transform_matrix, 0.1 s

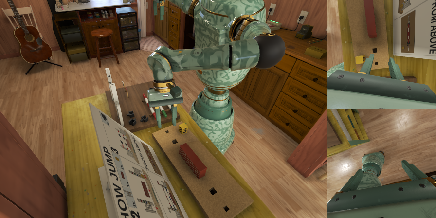R 337 -237 286, 0 0 -100, 0 -100 0, 110. L 524 440 110, 4 33 -94, 99 -13 -1, 42. Base. Camera 675 860 559, -24 -72 -65, -95 32 -1
right matrix: 1.000 0.000 -0.001 0.337 0.000 -1.000 -0.001 -0.237 -0.001 0.001 -1.000 0.286; gripper: 0.110
left matrix: 0.128 0.991 0.038 0.524 0.935 -0.133 0.329 0.440 0.331 -0.007 -0.944 0.110; gripper: 0.042
base: 0.000 0.000 0.000

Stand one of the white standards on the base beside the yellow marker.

right matrix: 1.000 0.000 0.000 0.337 0.000 -1.000 0.000 -0.237 0.000 0.000 -1.000 0.286
left matrix: 0.325 0.939 0.114 0.543 0.879 -0.345 0.330 0.393 0.349 -0.007 -0.937 0.129
